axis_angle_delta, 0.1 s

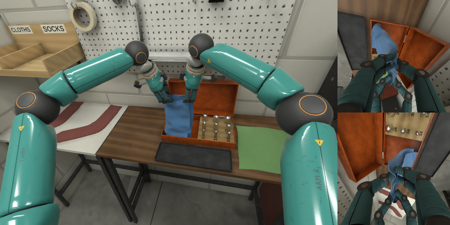R 654 -10 221, 32 20 -93, -93 -12 -34, 0, tips 0 -5 143, 12 8 145, -12 9 145. L 644 67 221, 36 -28 -89, 93 11 34, 0, tips 0 8 146, 12 -6 148, -12 -7 148. Base. Camera 65 -59 596, 78 17 -61, 16 -98 -7

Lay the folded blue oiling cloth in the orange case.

right position: 2.0 0.0 -2.0; rotation: 0.03 -0.30 -0.95 3.9; thumb: 0.0 1.3 -0.7; index: 0.0 -1.2 -0.5; middle: 0.0 -1.0 -0.4
left position: 2.5 0.0 -2.0; rotation: 0.04 -0.26 -0.96 3.7; thumb: 0.0 -2.2 -1.2; index: 0.0 1.8 -0.9; middle: 0.0 1.9 -0.9
